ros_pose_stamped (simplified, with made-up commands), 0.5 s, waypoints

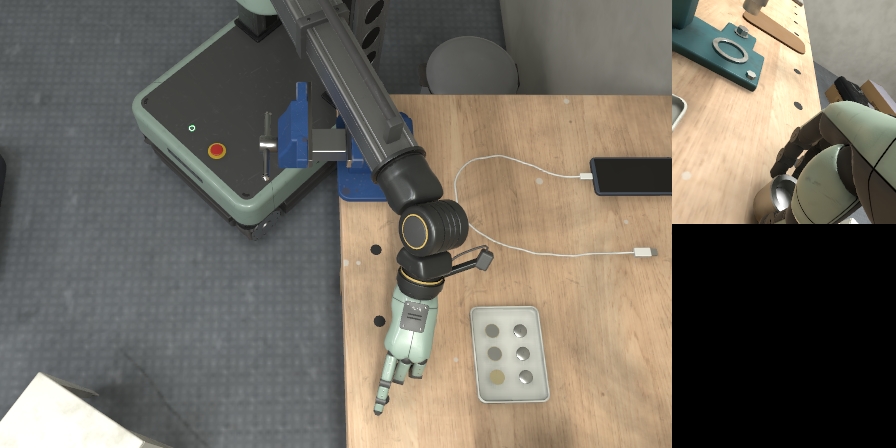R 429 814 28, 7 4 -100, 85 52 8, 30, tips 15 23 126, 24 66 124, 3 70 124, -18 145 97. Camera 718 871 1116, -31 -24 -92, -69 72 4
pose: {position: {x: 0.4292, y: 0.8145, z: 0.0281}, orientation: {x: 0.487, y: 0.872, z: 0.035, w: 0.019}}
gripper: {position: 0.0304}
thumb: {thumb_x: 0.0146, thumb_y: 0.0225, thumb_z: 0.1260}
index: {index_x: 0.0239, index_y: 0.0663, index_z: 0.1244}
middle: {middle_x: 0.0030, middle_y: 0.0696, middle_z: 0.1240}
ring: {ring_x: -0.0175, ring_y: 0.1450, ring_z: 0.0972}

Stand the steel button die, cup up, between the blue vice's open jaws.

pose: {position: {x: 0.4278, y: 0.8114, z: 0.0471}, orientation: {x: 0.483, y: 0.875, z: 0.035, w: 0.019}}
gripper: {position: 0.0156}
thumb: {thumb_x: 0.0157, thumb_y: 0.0345, thumb_z: 0.1248}
index: {index_x: 0.0228, index_y: 0.0599, index_z: 0.1225}
middle: {middle_x: 0.0034, middle_y: 0.0645, middle_z: 0.1225}
ring: {ring_x: -0.0173, ring_y: 0.1446, ring_z: 0.0979}
